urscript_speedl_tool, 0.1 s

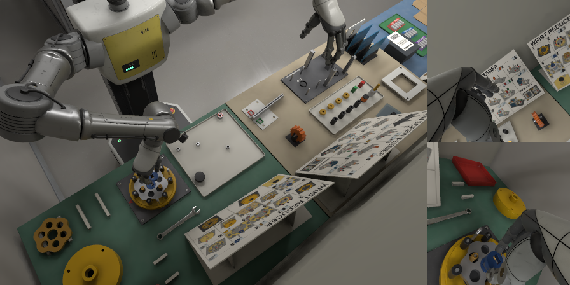R -168 917 350, 0 100 -1, -47 -1 -88, 17, tips 15 27 134, 16 71 136, 7 47 74, -11 45 65. L 334 620 656, 0 100 0, -60 0 80, 104, tips 9 10 133, 25 -112 135, 7 -113 135, -11 -113 131. Base. Camera 1025, 4 88 46, 100 -4 0

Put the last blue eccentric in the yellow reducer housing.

speedl(in_tool([-0.022, 0.031, 0.039, 0.01, -0.02, -0.05]), a=5) # right
rq_move(251) # right
set_thumb([0.000, 0.000, 0.000]) # right
set_index([0.000, 0.000, 0.000]) # right
set_middle([0.000, 0.000, 0.000]) # right
set_ring([0.000, 0.000, 0.000]) # right
speedl(in_tool([0.000, 0.000, 0.000, 0.00, 0.00, 0.00]), a=5) # left
rq_move(0) # left
set_thumb([0.000, 0.000, 0.000]) # left
set_index([0.000, 0.000, 0.000]) # left
set_middle([0.000, 0.000, 0.000]) # left
set_ring([0.000, 0.000, 0.000]) # left
set_base([0.000, 0.000, 0.00])
